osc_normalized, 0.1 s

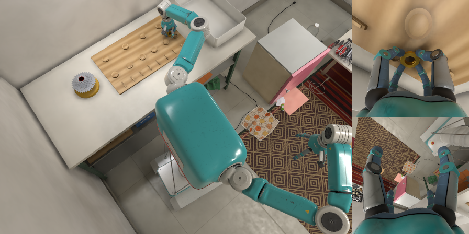R 376 -304 282, 0 0 -100, 0 100 0, 126, tips 0 -73 123, 72 0 123, 0 72 123, -72 0 123. L 255 729 32, 9 -6 -99, -100 -4 -8, 36, tips 0 23 123, 25 0 123, 0 -26 123, -24 0 123. Base. Camera -237 -268 1332, 17 33 -93, 87 -49 -1

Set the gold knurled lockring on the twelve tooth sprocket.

[0.000, 0.000, 0.000, 0.000, 0.000, 0.000, -1.00, 0.000, 0.000, 0.000, 0.000, 0.000, 0.000, 0.000, 0.000, 0.000, 0.000, 0.000, 0.000, -0.026, -0.005, 0.057, 0.000, 0.000, 0.000, 0.66, 0.000, 0.000, 0.000, 0.000, 0.000, 0.000, 0.000, 0.000, 0.000, 0.000, 0.000, 0.000, 0.000, 0.000, 0.000]
